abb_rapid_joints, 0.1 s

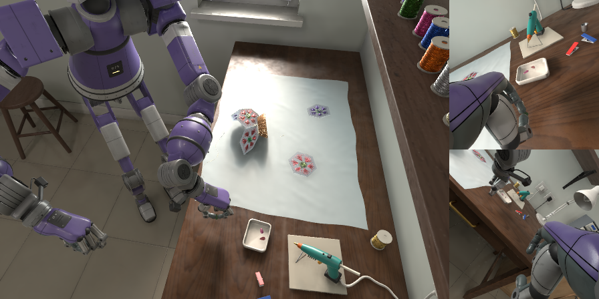R joints 52 67 -31 104 77 -42 -31, 540 -300 874, 31 -5 -95, 66 73 18, 26, tips 16 18 106, 16 75 108, 7 43 74, -10 40 66. L joints 82 1 -67 59 12 -95 109, 612 31 772, 8 -6 -99, -54 -84 0, 0, tips 18 -36 105, 19 -55 108, 7 -45 64, -10 -42 58. Torso joints 407. Camera 956 -173 1590, -52 36 -78, 57 82 -1
T_ROB_R: MoveAbsJ [52.1,66.6,-30.9,103.7,76.9,-41.6,-31.4], vmax, fine, tool0;
T_ROB_R: g_MoveTo 25.7;
T_ROB_R: Set_thumb [16.2,18.5,106.5];
T_ROB_R: Set_index [16.3,74.9,107.8];
T_ROB_R: Set_middle [6.6,43.5,74.4];
T_ROB_R: Set_ring [-9.9,40.3,65.8];
T_ROB_L: MoveAbsJ [82.1,1.3,-66.9,59.4,11.9,-94.7,109.3], vmax, fine, tool0;
T_ROB_L: g_MoveTo 0.0;
T_ROB_L: Set_thumb [17.5,-35.6,105.5];
T_ROB_L: Set_index [18.8,-54.6,107.6];
T_ROB_L: Set_middle [6.5,-44.6,64.4];
T_ROB_L: Set_ring [-9.9,-42.0,57.8];
Set_torso [407.2];

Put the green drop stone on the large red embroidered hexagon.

T_ROB_R: g_MoveTo 25.8;
T_ROB_R: Set_thumb [16.6,18.4,106.2];
T_ROB_R: Set_index [16.3,74.9,107.7];
T_ROB_R: Set_middle [6.6,43.5,74.5];
T_ROB_R: Set_ring [-9.9,40.2,65.5];
T_ROB_L: MoveAbsJ [82.4,1.2,-66.8,58.8,11.8,-94.7,109.3], vmax, fine, tool0;
T_ROB_L: Set_thumb [18.3,-38.1,104.1];
T_ROB_L: Set_index [19.8,-51.6,105.8];
T_ROB_L: Set_middle [6.5,-44.7,64.4];
T_ROB_L: Set_ring [-9.8,-41.2,58.6];
